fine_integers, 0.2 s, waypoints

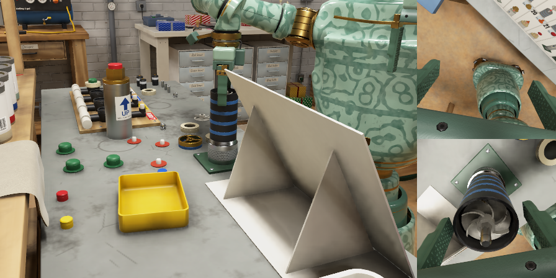R 507 -223 177, 0 0 -100, -85 -53 0, 86. L 526 220 305, 0 0 -100, 0 -100 0, 110. Base. Camera 1263 372 430, -71 -61 -36, -65 76 1
50691,-22258,17741,-27501,15157,-33,8635,52615,22000,30535,31415,10,-21,11000,0,0,0

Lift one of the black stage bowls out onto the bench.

50690,-22191,17776,-27498,15153,-35,4635,52633,21991,30521,31416,10,-12,11000,1,1,2
